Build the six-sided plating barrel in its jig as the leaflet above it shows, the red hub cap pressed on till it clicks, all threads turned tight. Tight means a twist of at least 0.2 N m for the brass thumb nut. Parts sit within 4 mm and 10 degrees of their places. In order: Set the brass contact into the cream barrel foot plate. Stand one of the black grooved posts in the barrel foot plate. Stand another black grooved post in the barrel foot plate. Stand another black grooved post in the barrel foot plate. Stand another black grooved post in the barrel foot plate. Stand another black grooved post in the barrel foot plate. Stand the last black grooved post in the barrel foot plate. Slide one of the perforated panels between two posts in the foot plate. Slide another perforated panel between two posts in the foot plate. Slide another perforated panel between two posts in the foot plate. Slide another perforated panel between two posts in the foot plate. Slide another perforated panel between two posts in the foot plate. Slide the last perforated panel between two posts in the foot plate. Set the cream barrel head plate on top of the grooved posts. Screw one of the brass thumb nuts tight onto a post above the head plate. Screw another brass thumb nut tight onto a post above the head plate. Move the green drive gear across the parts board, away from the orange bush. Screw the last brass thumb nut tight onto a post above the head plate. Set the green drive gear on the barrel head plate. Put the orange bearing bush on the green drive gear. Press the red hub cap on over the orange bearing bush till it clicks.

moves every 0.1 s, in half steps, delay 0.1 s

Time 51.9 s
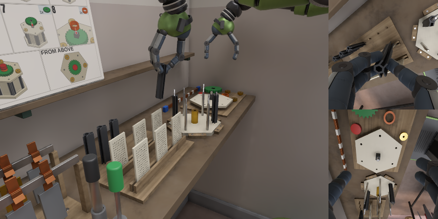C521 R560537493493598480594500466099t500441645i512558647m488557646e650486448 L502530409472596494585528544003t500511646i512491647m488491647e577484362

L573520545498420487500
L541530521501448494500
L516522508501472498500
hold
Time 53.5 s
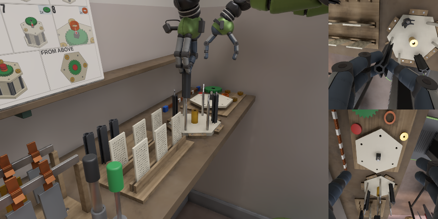C521 R559538493493598480594500466099t500441645i512558647m488557646e650486448 L517535418490598483553519583003t500511646i512491647m488492647e582485361

L501536498
L501558498
L501576498
L501584498
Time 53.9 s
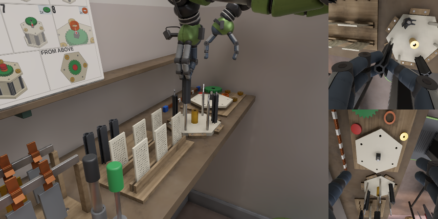C521 R560537493493598480594500466099t500441645i512558647m488557646e650486448 L517541418491598483553520583003t500511646i512491647m488492647e582485361

L501586498
L501586498
L503574499
L503548499
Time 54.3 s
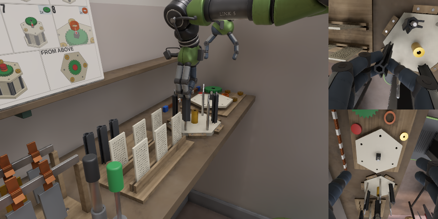C521 R559537493493598480594500466099t500441645i512558647m488557646e650486448 L517558418491598483553520582003t500511646i512491647m488492647e580485362

L503524499
hold
hold
hold
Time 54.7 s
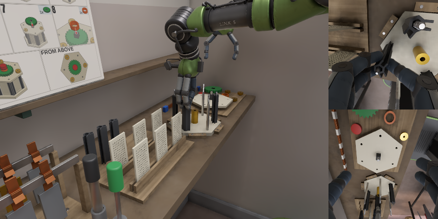C521 R559537493493598480594500466099t500441645i512558647m488557646e650486448 L517563418490598483553520583003t500511646i512491647m488492647e580485362

L500500500t500493497i500505498m500507497
Lt500498499i500502499m500502499
Lt500501500i500499500m500499500
Lt500502500i500498500m500498500
L501498498t500503500i500497500m500497500
L501492498t500504500i500496500m500496500
L501474498t500511500i500487500m500486500
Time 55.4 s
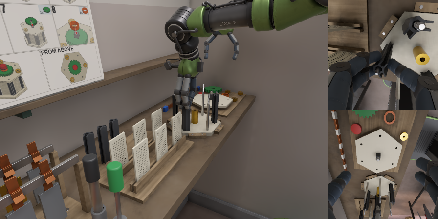C521 R559538493493598480594500466099t500441645i512558647m488557646e650486448 L517562418490598483553520582010t500515646i512488647m488488647e580485362

L501452498i500487499m500484499
L501432498500504500500i500491499m500489499
L498424496500512500500m500497500
L474430481499540502500m500501500
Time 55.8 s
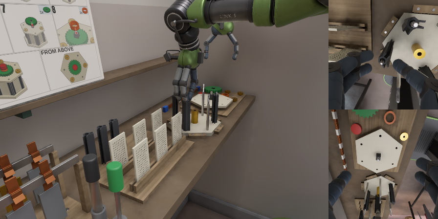C521 R559537493493598480594500466099t500441645i512558647m488557646e650486448 L516552418490598483555519581031t500524646i512476646m488475646e581485361

L445444463499568502500
L412462445499590502500
L393474433499598502500
L384484425500598512500
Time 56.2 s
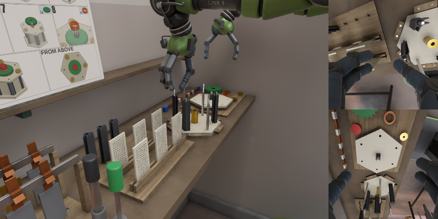C521 R560537493493598480594500466099t500441645i512558647m488557646e650486448 L503545410482598490585521548031t500525646i512476646m488476647e573484364

L383490423502596520500
L387498425500602519500
L393506429495606511500
L414522444490604496500
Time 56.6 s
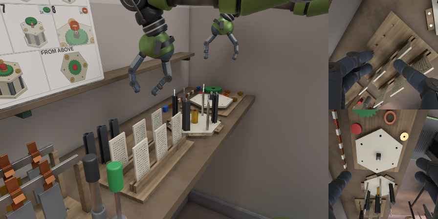C521 R559537493493598480594500466099t500441645i512558647m488557646e650486448 L485544399471596504596529499031t500525646i512476646m488476647e566482364

L437536461490590486500
L459554482490560486500
L477564495
L487562506
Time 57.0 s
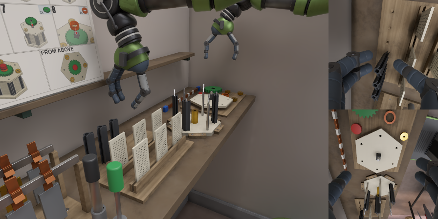C521 R559538493493598480594500466099t500441645i512558647m488557646e650486448 L474553393482598511585521452031t500525646i512476646m488476647e549475368

L490552508
L492536509
L494524506
L496512502
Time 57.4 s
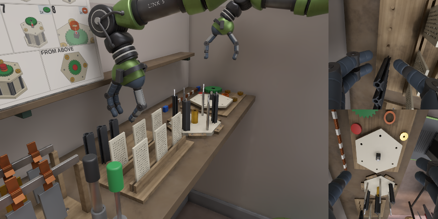C521 R560537493493598480594500466099t500441645i512558647m488557646e650486447 L472560394481598510585521451031t500525646i512476646m488476647e544471370

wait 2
L503498499
hold
L502498497
L489502479502500501500
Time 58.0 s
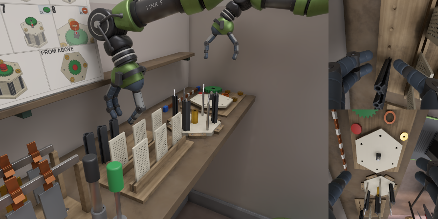C521 R559537493493598480594500466099t500441645i512558647m488557646e650486447 L471561394481598510585521452031t500525646i512476646m488476647e543471370

L479506458
L472506447
L472504450
L483502466500498500500
